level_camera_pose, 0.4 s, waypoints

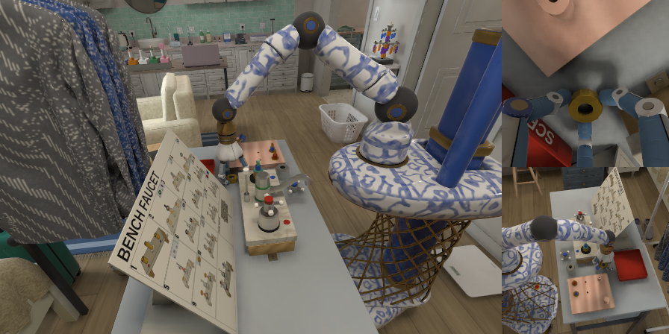R -91 522 716, 0 100 0, 51 0 -86, 38, tips 0 -28 146, 24 14 146, -23 13 146. Base. Camera 536, -2 56 83, 100 4 0
R477630429500600500551500414038t500500500i500500500m500500500 B500500500

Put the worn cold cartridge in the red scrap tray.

R477624429500600500543500410049t500496500i504502500m496503500
